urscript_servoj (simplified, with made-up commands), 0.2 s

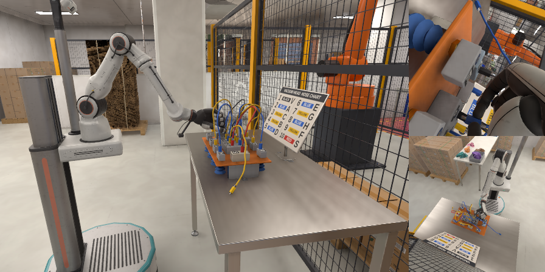R joints 23 27 122 -16 -53 -52, 731 -222 1030, 73 -61 -31, 63 78 -6, 1, tips 26 50 155, 27 79 157, 10 64 88, -14 61 79, -32 60 72. Torso joints 588. Base. Camera 205 -1385 1368, 31 91 -28, 95 -32 -1
servoj([0.4036, 0.4746, 2.1280, -0.2827, -0.9288, -0.9020])
rq_move(254)
set_thumb([0.026, 0.050, 0.155])
set_index([0.027, 0.079, 0.157])
set_middle([0.010, 0.064, 0.088])
set_ring([-0.014, 0.061, 0.079])
set_little([-0.032, 0.060, 0.072])
set_torso([0.588])
set_base([0.000, 0.000, 0.0000])

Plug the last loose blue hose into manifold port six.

servoj([0.3993, 0.4920, 2.1238, -0.2650, -0.9435, -0.9111])
rq_move(255)
set_thumb([0.027, 0.060, 0.150])
set_index([0.029, 0.069, 0.152])
set_little([-0.031, 0.060, 0.072])
